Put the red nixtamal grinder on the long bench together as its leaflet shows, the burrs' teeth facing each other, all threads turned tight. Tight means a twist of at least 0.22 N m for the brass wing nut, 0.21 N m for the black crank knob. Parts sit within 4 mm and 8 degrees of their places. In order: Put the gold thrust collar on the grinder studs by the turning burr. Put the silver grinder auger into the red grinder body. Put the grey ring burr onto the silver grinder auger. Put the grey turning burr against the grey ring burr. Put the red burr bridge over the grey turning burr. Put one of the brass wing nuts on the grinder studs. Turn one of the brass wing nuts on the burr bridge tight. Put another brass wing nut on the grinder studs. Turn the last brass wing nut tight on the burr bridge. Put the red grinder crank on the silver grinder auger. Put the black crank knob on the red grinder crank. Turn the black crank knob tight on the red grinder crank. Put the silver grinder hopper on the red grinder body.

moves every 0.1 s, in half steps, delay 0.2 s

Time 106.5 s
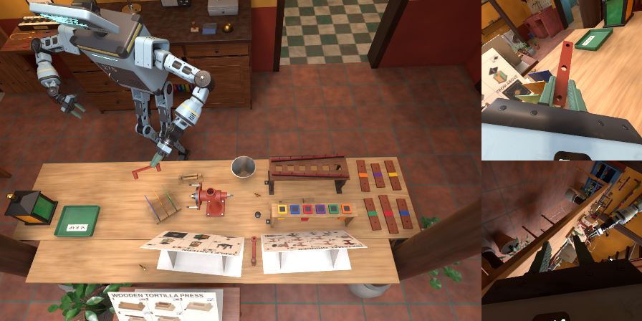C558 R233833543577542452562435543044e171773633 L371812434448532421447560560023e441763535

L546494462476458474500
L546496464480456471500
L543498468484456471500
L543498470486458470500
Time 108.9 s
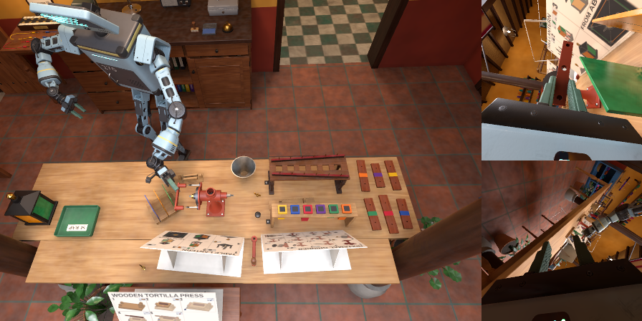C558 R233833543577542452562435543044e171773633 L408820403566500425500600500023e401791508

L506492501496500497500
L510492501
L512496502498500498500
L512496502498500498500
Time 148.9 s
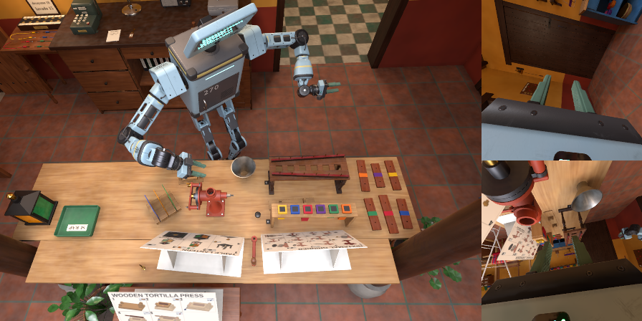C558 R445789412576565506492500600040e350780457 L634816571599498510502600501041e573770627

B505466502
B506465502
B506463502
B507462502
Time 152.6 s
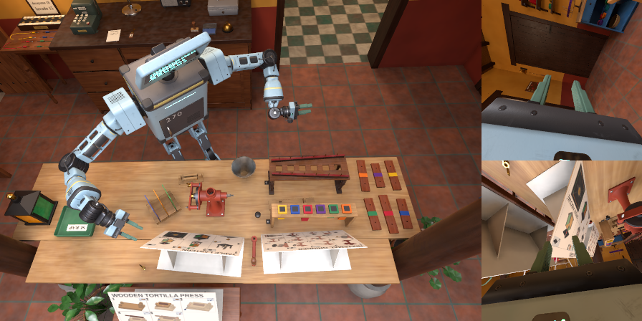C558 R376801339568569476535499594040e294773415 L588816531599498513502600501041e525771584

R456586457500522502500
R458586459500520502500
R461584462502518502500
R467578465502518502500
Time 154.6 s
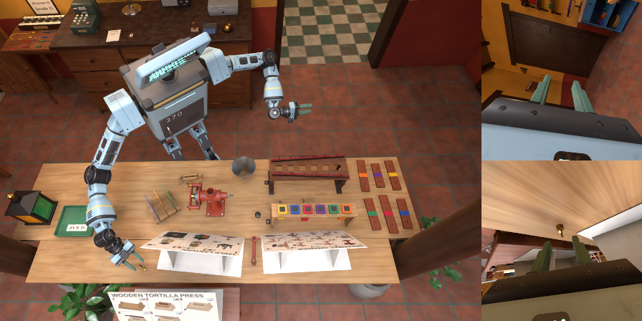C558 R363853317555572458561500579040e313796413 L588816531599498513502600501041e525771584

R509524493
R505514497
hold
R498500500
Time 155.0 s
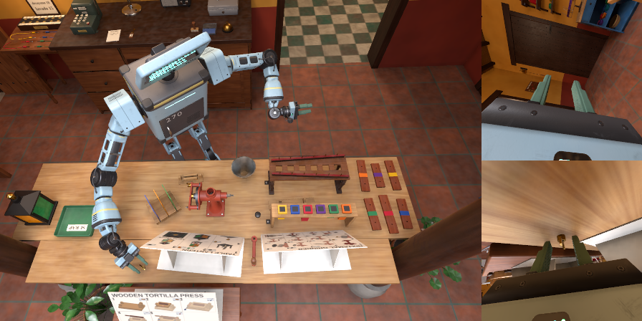C558 R365860315554573458561500579040e319799411 L588816531599498513502600501041e525770584

R500500500500500500460
hold
R500500500
hold
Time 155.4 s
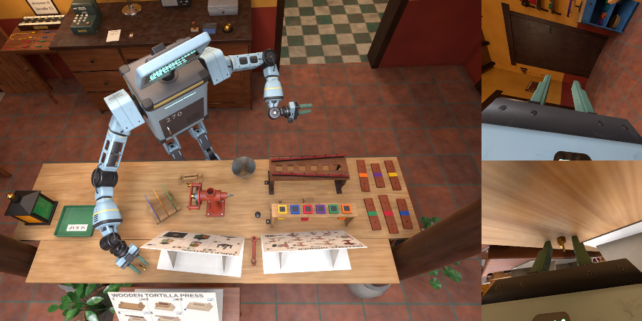C558 R365860315554573458561500579032e320799411 L588816531599498513502600501041e525770584

hold
hold
R500478500
R500452498
R500424500498496500500
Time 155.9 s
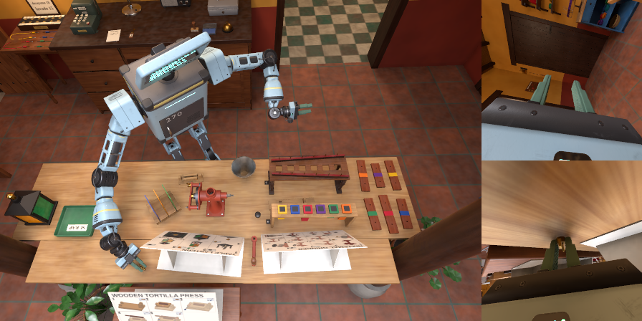C558 R365860315554573458561500579015e320799411 L588816531599498513502600501041e525770584

R503408505496494501500e461468502
R506396511493488505500e459464502
R510394516489480506500e460458500
R513394518485474508500
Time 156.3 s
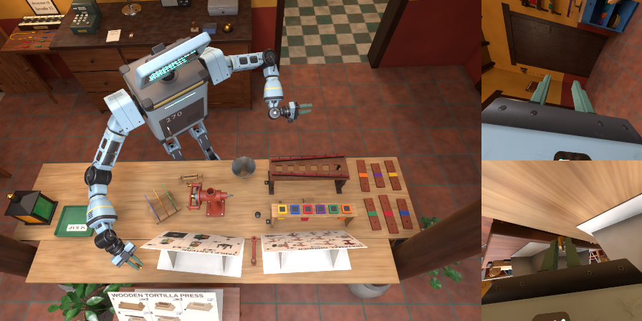C558 R366845315555572458559502580015e313794411 L588816531599498513502600501041e525770584

R515392520482472509500
R515394522484472510500
R515392520484472510500
R517392521482470509500
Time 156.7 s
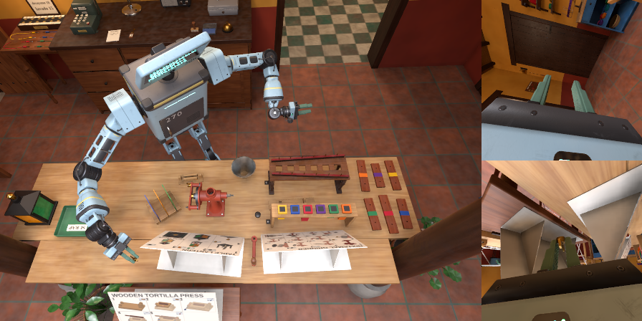C558 R368822319557571460545514588015e304784411 L588816531599498513502600501041e525770584

R517394523480468511500
R518396527478466511500
R520394529476462513500
R522400532472458514500
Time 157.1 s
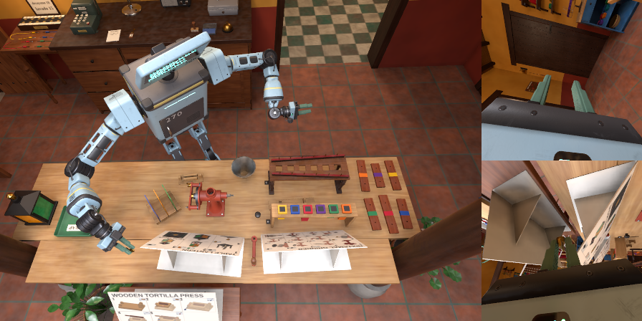C558 R372799324560571463523529593015e301775409 L588816531599498513502600501041e525770584

R524406532470456514500
R525420534468456513500
R525430534468456513500
R525440534468454513500
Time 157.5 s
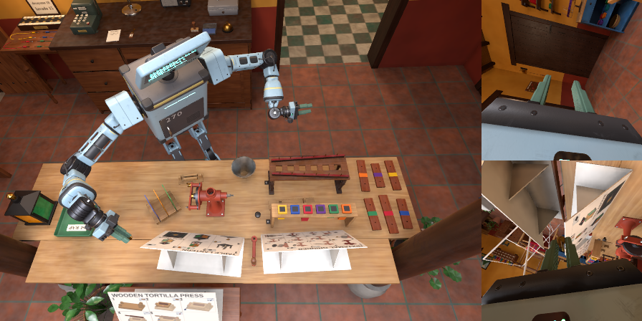C558 R377778330563570468491548587015e302769407 L588816531599498513502600501041e525770584

R525450534466454511500
R525460534466456511500
R525464534466456513500
R525470536466456513500
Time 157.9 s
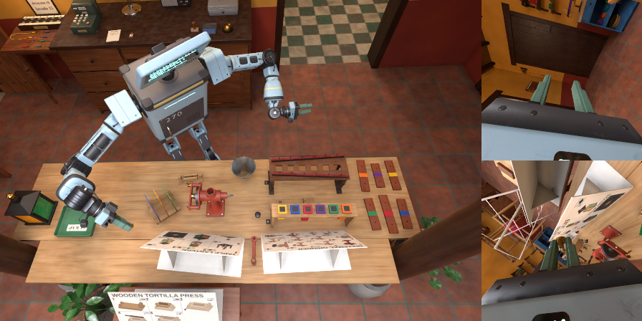C558 R382764338567569472459565564015e304766404 L588816531599498513502600501041e525770584

R525478534466456511500
R523484534464456511500
R523488534464458511500
R525494534464458509500
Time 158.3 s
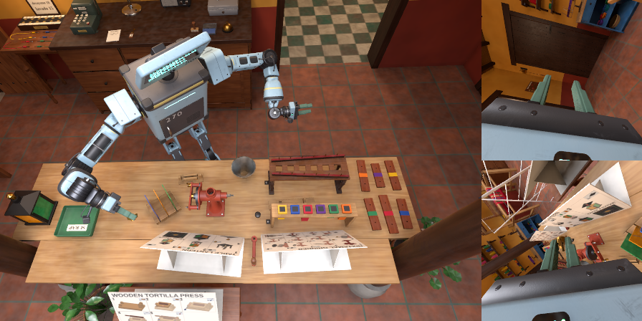C558 R388758345569569477437572529015e307765403 L588816531599498513502600501041e525770584

R525500534464456509500
R525508534464456511500
R523512534462458510500e504514501
R523520534462458508500
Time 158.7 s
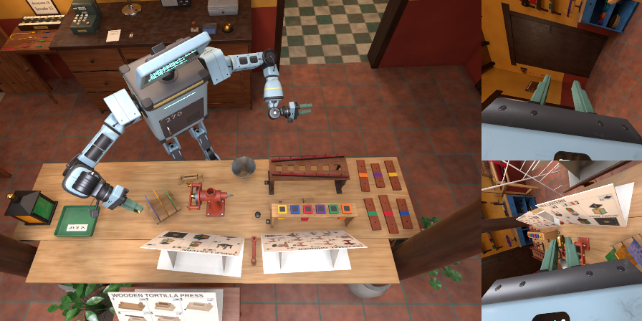C558 R393756352570568480429569487015e308766402 L588816531599498513502600501041e525770584

R523526534462458508500
R525532534462458508500
R523540534462458508500
R523550534463458507500
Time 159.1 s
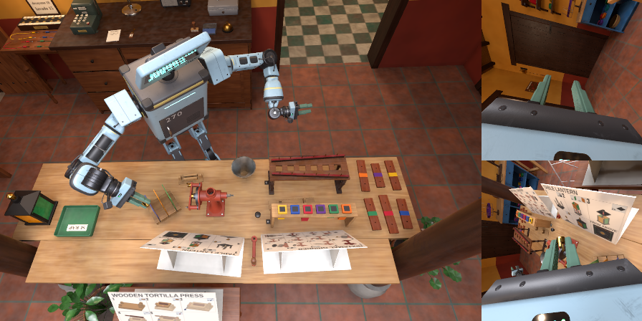C558 R398760360571568483435554447015e308769403 L588816531599498513502600501041e525770584

R523560534463458507500
R525574534462458508500
R525586534461460506500
R524596532463462507500
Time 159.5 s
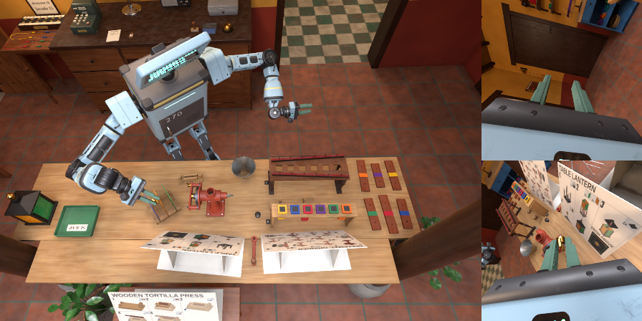C558 R404771367572568486454531417015e305773405 L588816531599498513502600501041e525770584

R520600529465464507500
R520602529467464505500
R520600527467466503500
R517590521475474504500
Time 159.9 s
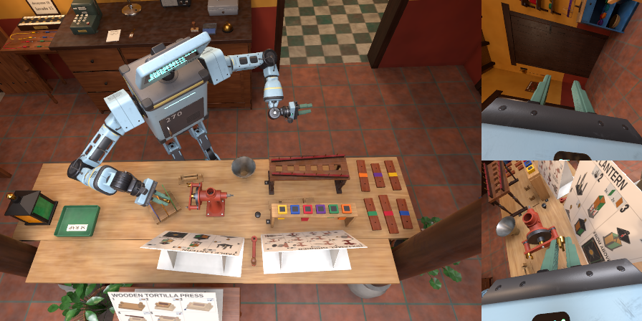C558 R409791374572569487479504402015e303779410 L588816531599498513502600501041e525770584

R512578514483484504500
R509570507492492501500
R508562503
R510542500
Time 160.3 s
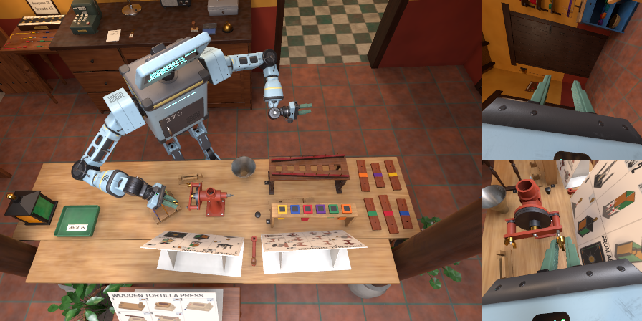C558 R412811379572569489499484401015e302786414 L588816531599498513502600501041e525770584

R512526500
R510512500
R506506499
hold
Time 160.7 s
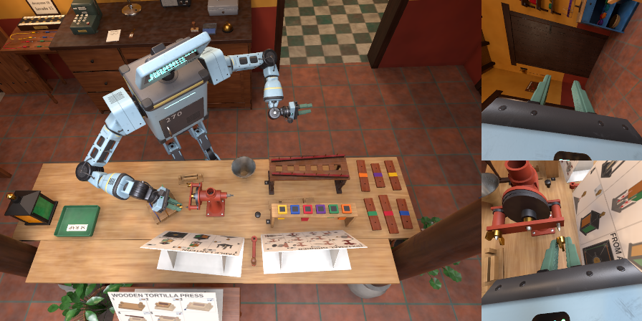C558 R414821379572568489501483401015e304791416 L588816531599498513502600501041e525770584

hold
hold
R502500500
R506500501
R510500500
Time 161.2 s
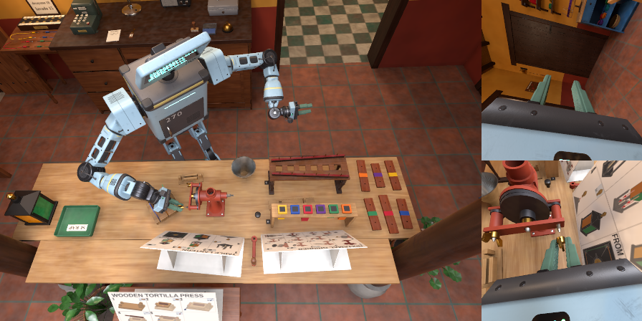C558 R415821379572568489500483401015e305792415 L588816531599498513502600501041e525770584

R512500500
R510500500
R510500500
R510500500
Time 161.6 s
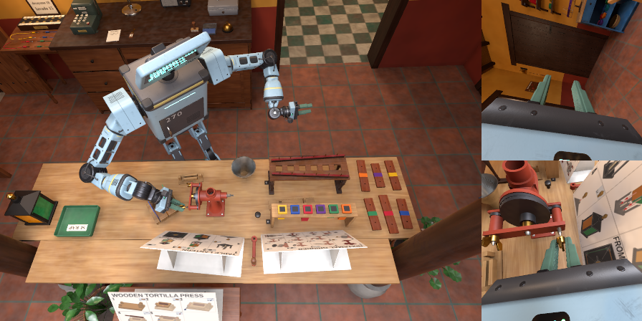C558 R417821379572568489501483401015e307793415 L588816531599498513502600501041e525770584

R510498500500500498500
R510498500
R510500501
R500500500
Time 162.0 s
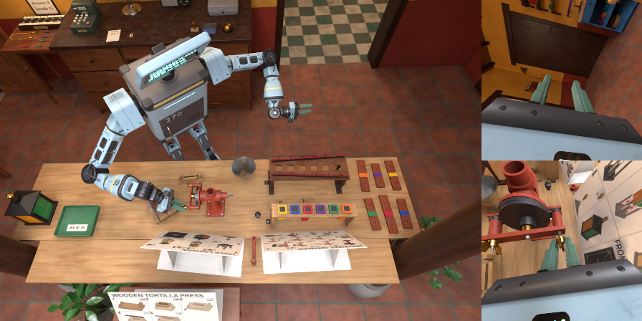C558 R419821379573568489500483401015e309795414 L588816531599498513502600501041e525770584

hold
hold
hold
hold
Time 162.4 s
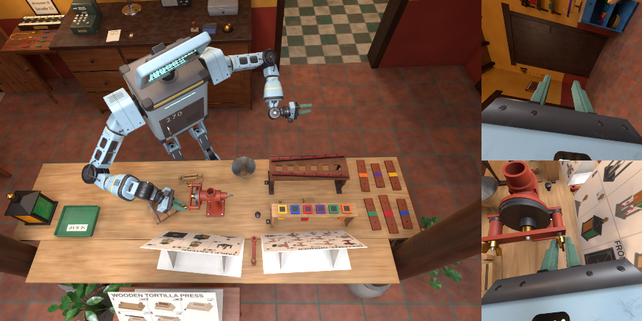C558 R420821379573568489500483401015e309795414 L588816531599498513502600501041e525770584

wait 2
R504500501
R508500501
R510500501
R510500500
R500500500
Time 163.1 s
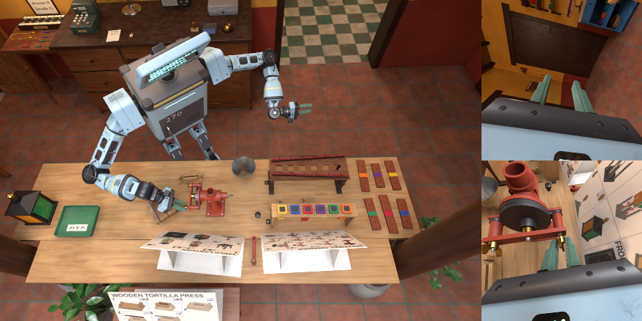C558 R420821379573568489500483401015e310795414 L588816531599498513502600501041e525770584

hold
hold
hold
hold
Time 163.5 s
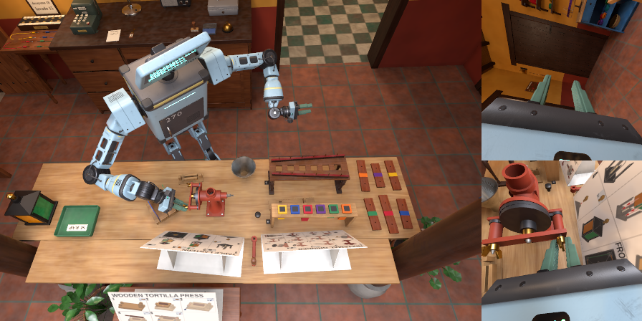C558 R421821379573568489500483401015e310796414 L588816531599498513502600501041e525770584

hold
R500502500502500498500
R500502502516500498500
R502502502533500499500
R502502502540500500500
R502502502540500500500
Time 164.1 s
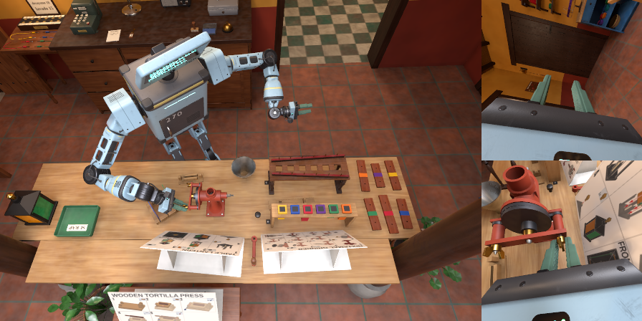C558 R421821379573568494500491400015e311796414 L588816531599498513502600501041e525770584

R500502502538500502500
R500502502538500502500
R500502502538500502500
R502502502540500502500
